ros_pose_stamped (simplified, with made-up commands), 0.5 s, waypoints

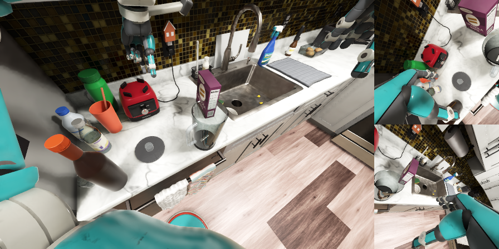R 300 -106 431, 0 0 -100, 100 0 0, 63, tips 10 -8 81, 14 69 82, 3 70 83, -8 70 80, -19 69 68. L 319 173 358, -31 -15 -94, -67 -66 33, 60, tips 10 4 82, 15 -66 83, 4 -66 83, -7 -26 44, -14 -26 39. Camera 99 22 491, 60 18 -78, 29 -96 0
right_pose: {position: {x: 0.3001, y: -0.1057, z: 0.4306}, orientation: {x: -0.707, y: -0.707, z: 0.001, w: 0.001}}
right_gripper: {position: 0.0634}
right_thumb: {thumb_x: 0.0098, thumb_y: -0.0076, thumb_z: 0.0813}
right_index: {index_x: 0.0139, index_y: 0.0694, index_z: 0.0821}
right_middle: {middle_x: 0.0026, middle_y: 0.0698, middle_z: 0.0827}
right_ring: {ring_x: -0.0083, ring_y: 0.0701, ring_z: 0.0803}
right_little: {little_x: -0.0186, little_y: 0.0686, little_z: 0.0676}
left_pose: {position: {x: 0.3191, y: 0.1726, z: 0.3576}, orientation: {x: 0.904, y: -0.389, z: -0.113, w: 0.134}}
left_gripper: {position: 0.0598}
left_thumb: {thumb_x: 0.0099, thumb_y: 0.0038, thumb_z: 0.0819}
left_index: {index_x: 0.0154, index_y: -0.0661, index_z: 0.0830}
left_middle: {middle_x: 0.0042, middle_y: -0.0657, middle_z: 0.0828}
left_ring: {ring_x: -0.0066, ring_y: -0.0263, ring_z: 0.0439}
left_little: {little_x: -0.0137, little_y: -0.0258, little_z: 0.0392}

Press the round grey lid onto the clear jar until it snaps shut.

right_pose: {position: {x: 0.3004, y: -0.1060, z: 0.4306}, orientation: {x: -0.707, y: -0.707, z: 0.001, w: 0.001}}
left_pose: {position: {x: 0.3194, y: 0.1491, z: 0.2915}, orientation: {x: 0.957, y: -0.217, z: -0.121, w: 0.148}}
left_thumb: {thumb_x: 0.0100, thumb_y: 0.0040, thumb_z: 0.0819}
left_index: {index_x: 0.0153, index_y: -0.0661, index_z: 0.0825}
left_middle: {middle_x: 0.0042, middle_y: -0.0657, middle_z: 0.0823}
left_ring: {ring_x: -0.0059, ring_y: -0.0264, ring_z: 0.0439}
left_little: {little_x: -0.0134, little_y: -0.0258, little_z: 0.0392}
